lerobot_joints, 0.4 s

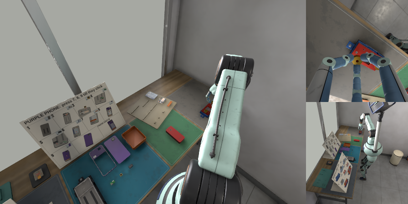R joints 68 62 62 3 54 -162, 225 -609 71, -4 0 -100, -5 100 0, 18, tips 0 -17 146, 15 9 147, -15 8 146. Torso joints 315. Base. Camera 27 155 768, 50 -47 -72, -69 -73 0
{"j1.pos": 68.0, "j2.pos": 62.0, "j3.pos": 62.4, "j4.pos": 2.9, "j5.pos": 54.4, "j6.pos": -162.4, "grip.pos": 13, "thumb_x.pos": 0.0, "thumb_y.pos": -16.9, "thumb_z.pos": 146.2, "index_x.pos": 15.1, "index_y.pos": 9.0, "index_z.pos": 146.5, "middle_x.pos": -14.7, "middle_y.pos": 8.2, "middle_z.pos": 145.9, "t1.pos": 314.7, "forward.pos": 0.0, "left.pos": 0.0, "turn_left.pos": 0.0}

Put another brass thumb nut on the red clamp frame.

{"j1.pos": 68.1, "j2.pos": 62.8, "j3.pos": 62.2, "j4.pos": 3.0, "j5.pos": 53.5, "j6.pos": -163.9, "grip.pos": 2, "thumb_x.pos": 1.0, "thumb_y.pos": -5.8, "thumb_z.pos": 141.2, "index_x.pos": -1.6, "index_y.pos": -1.2, "index_z.pos": 136.7, "middle_x.pos": -2.2, "middle_y.pos": 2.6, "middle_z.pos": 139.8, "t1.pos": 314.7, "forward.pos": 0.0, "left.pos": 0.0, "turn_left.pos": 0.0}
